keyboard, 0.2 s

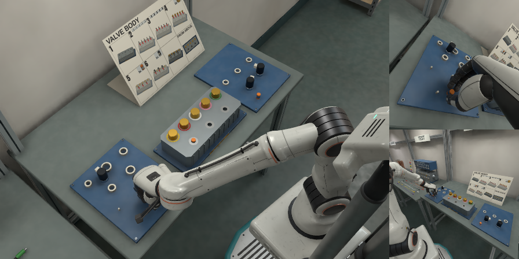R -142 1192 574, 0 100 0, -59 0 81, 16, tips 22 48 177, 34 83 178, 9 86 178, -14 57 94, -31 56 85. Base. Camera 1224, 0 81 59, 100 0 0

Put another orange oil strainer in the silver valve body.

> x8 thumb 0 2 0 index 0 -4 0 middle 0 -2 0
